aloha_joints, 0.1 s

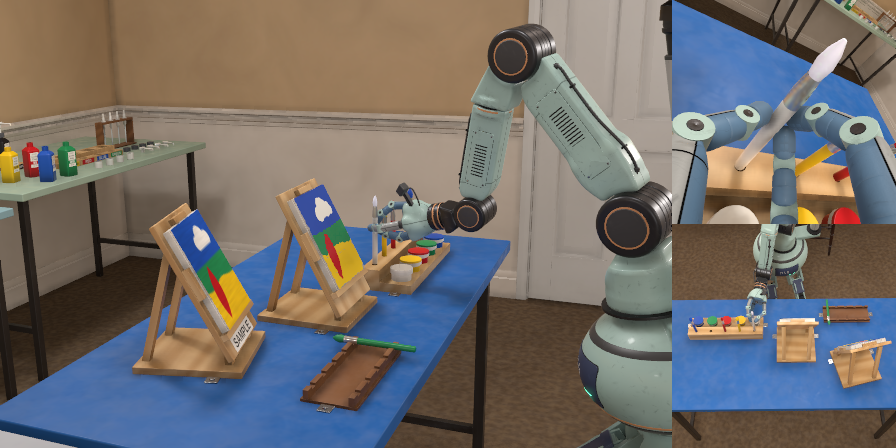R joints 32 23 137 -5 -64 97, 461 -294 143, 85 -46 -26, -47 -88 0, 10, tips 0 -18 146, 9 5 145, -9 5 145. Torso joints 177. Base. Camera 340 1470 608, 12 -96 -25, -99 -12 -1
[0.558, 0.395, 2.383, -0.090, -1.112, 1.691, 0.07, 0.000, -0.018, 0.146, 0.009, 0.005, 0.145, -0.009, 0.005, 0.145, 0.177, 0.000, 0.000, 0.000]

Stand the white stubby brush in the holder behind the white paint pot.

[0.560, 0.423, 2.369, -0.091, -1.127, 1.690, 0.00, 0.000, -0.013, 0.144, 0.009, 0.002, 0.144, -0.009, 0.001, 0.144, 0.177, 0.000, 0.000, 0.000]
